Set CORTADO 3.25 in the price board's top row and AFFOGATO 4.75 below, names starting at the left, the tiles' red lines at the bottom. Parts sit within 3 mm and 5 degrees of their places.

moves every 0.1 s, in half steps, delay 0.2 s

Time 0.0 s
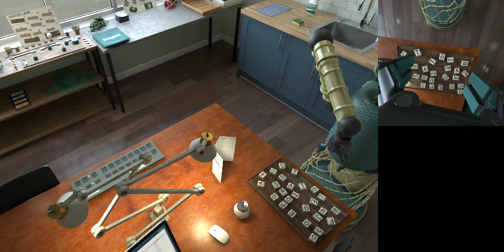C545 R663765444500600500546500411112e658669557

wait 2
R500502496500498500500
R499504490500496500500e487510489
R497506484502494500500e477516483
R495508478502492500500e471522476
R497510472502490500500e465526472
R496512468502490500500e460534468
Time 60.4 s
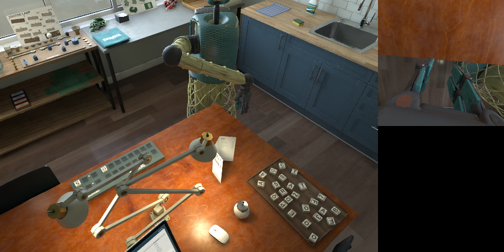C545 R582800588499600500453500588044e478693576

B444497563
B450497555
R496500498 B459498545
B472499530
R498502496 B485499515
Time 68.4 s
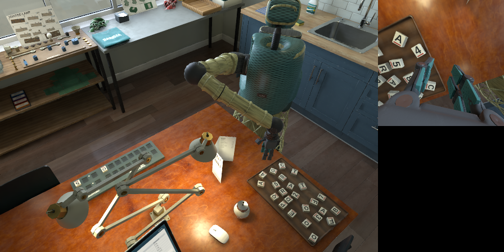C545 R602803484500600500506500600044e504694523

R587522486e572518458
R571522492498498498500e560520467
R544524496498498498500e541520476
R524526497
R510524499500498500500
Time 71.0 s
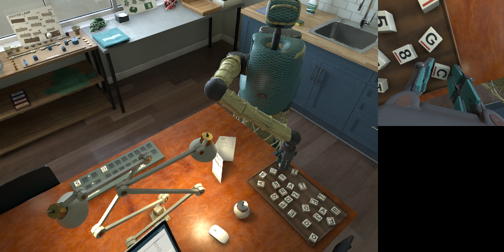C545 R625821480500600500501500600044e525706509

hold
hold
R502490500
R500478502500502500500
R494466508500508500500e485480511
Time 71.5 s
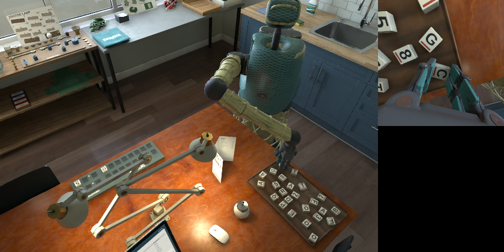C545 R625820480500600500501500600035e525705509

R485458517500518500500e473470519
R466456534500528500500e463460528
R449458551502532500500e450452539
R432462567502536500500e435450551
R420466576502536500500e429454558
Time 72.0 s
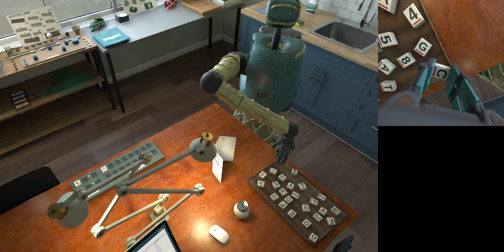C545 R618809487500600499520501598035e517695516

R414472578502536500500e425458564
R412478576502538500500e422462570
R408482573502538502500e420468574
R402486571502536502500e416472582
R399486565502536500500e413478592
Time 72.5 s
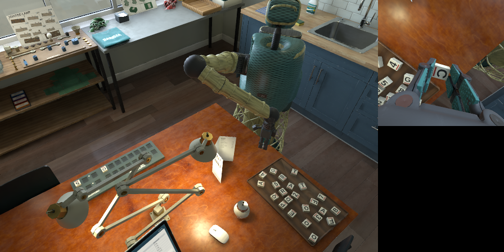C545 R595802508500600499553501585035e495684535

R397488561502536500500e415488598
R391492552502536502500e415494604
R388492542502538502500e416500612
R386494534502538502500e418508620
R383496526502536502500e422516624
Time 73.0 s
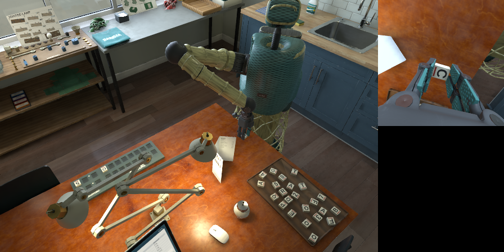C545 R566799523501600499579500561035e470681564

R379496518502536502500e432522625
R379498510502536502500e440526619
R380500502502538504500e448530611
R378502496500538504500e459534604
R378504492500536502500e467536596
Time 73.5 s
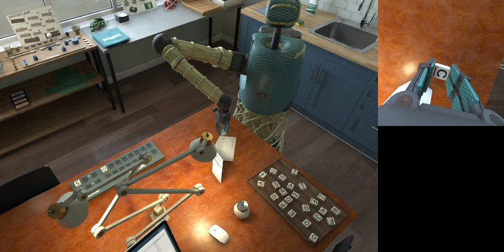C545 R533798528501600500595499530035e451688598

R378502488500536502500e474536585
R379504486502538504500e478534571
R379506482502538504500e485530555
R381506478500536502500e487528549
R381506478500536502500e490526540
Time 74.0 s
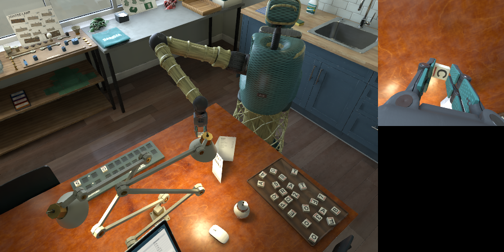C545 R500799524501600500600499495035e444699621

R381508478500536502500e495520524
R381510476500538504500e495516516
R381510474500538504500e496514506
R381512472500536502500e496512498
R381516472500536502500e499508488
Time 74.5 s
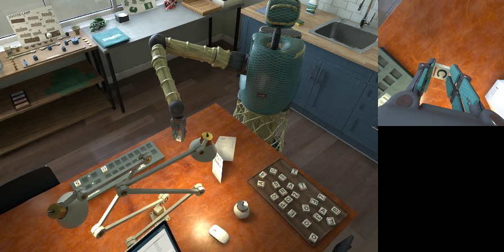C545 R468801518501600500592499460035e442704628

R385520472500536502500e499506478
R399520475500538504500e499504474
R417520478500536504500e499504472
R437522483500532502500e499506476
R455522486500528502500e499506478
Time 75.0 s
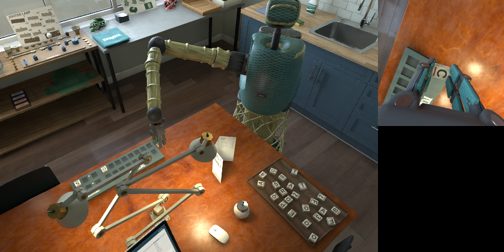C545 R439807511501600500573500431035e441706623

R472518491500522502500
R486516495500514502500
R496510500
R500506500
hold
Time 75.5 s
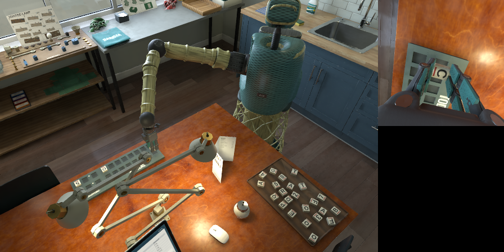C545 R432812509500600500560500420035e441707619

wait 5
R502498500
hold
hold
R504510504
R506522508
R504524506
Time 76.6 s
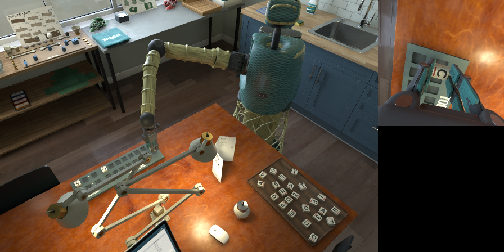C545 R432812509500600500560500420035e441708619

R502520502
R502516500
R502512500
R502508500
R502510500
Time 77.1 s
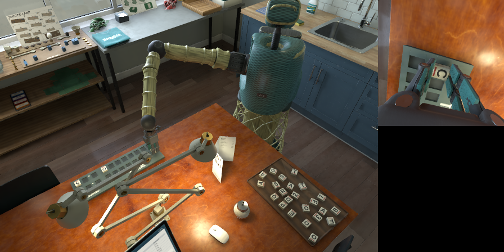C545 R433818510500600500560500420035e441709617

hold
hold
R502500500500500500510
R502500500500500500505
R500500500
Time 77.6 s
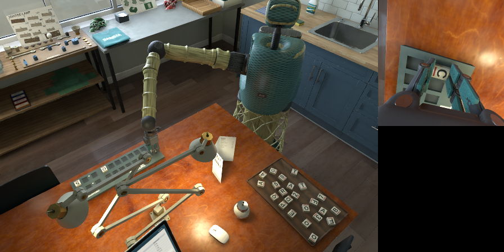C545 R433819510500600500560500420036e441709617

hold
R502496500
R502488500
R502478500e499500510
R510464497500496500500e501494512
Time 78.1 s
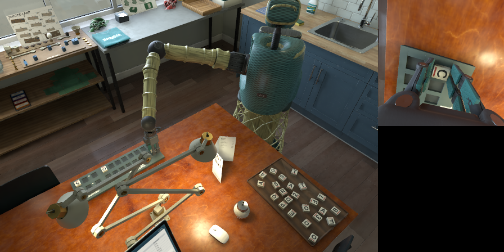C545 R433819510500600500560500420041e441709617

R520450495500490500500e503486510
R537436490500486500500e506476508
R549428486500484500500e508470504
R563420483500482500500e510466499
R575416480502482500500e510466493
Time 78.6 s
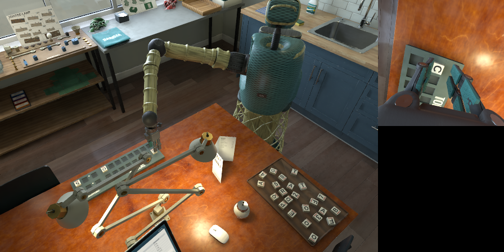C545 R438806508500600499566500425041e442704620

R583418476502480500500
R589422475500480498500
R591426475500482498500e517460475
R594430473500482500500e520460469
R598436473502480498500e522458463
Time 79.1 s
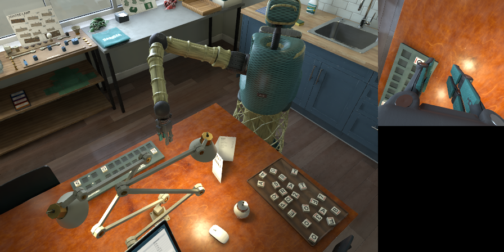C545 R460784503500600499579500438041e446693617

R600438471502480498500e524458457
R602442469500482500500e529456451
R602446467500482500500e531456450
R604450467500480498500e533460446
R606454465500480498500e535462444
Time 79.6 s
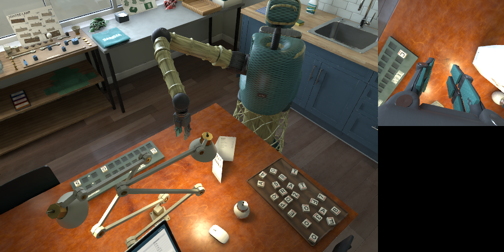C545 R487767495499600500589501454041e453681605

R606460463500482498500e539462438
R608466461500482498500e541466434
R608476458500482498500e546470428
R609484454500482498500e548476422
R609498450500480498500e550484416
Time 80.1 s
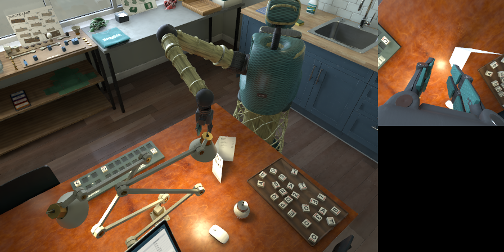C545 R516756485499600500596501470041e465670587

R609512450500480498500e553490413
R603526447498482500500e553500411
R599538447498482500500e555508411
R595550447498480498500e555516411
R593554447498480498500e555524413
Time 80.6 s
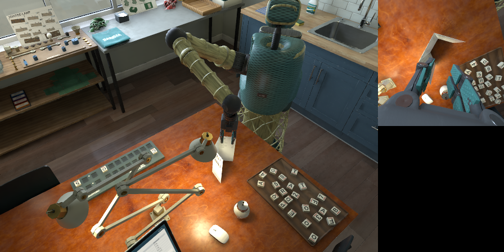C545 R545758472499600501599501488041e480668562

R591560449498482498500e556530415
R591562451498482498500e558534417
R591562453498482500500e562536419
R590562455498482500500e564540421
R590564455498480498500e566542425
